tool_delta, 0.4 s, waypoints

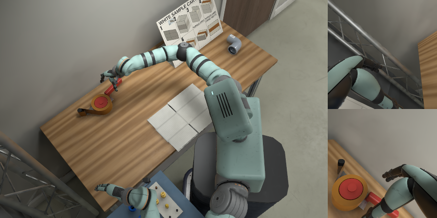R -328 1253 857, -16 96 -21, -81 0 59, 81, tips 13 -10 103, 18 89 104, 3 89 105. L -256 1173 290, -40 91 11, 87 42 -24, 81, tips 13 10 103, 18 -89 104, 3 -89 105. Base. Camera 1419, -3 87 49, 100 4 0

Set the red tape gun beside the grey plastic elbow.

R471536554500499502477t500515501i500484501m500484500 L500500500
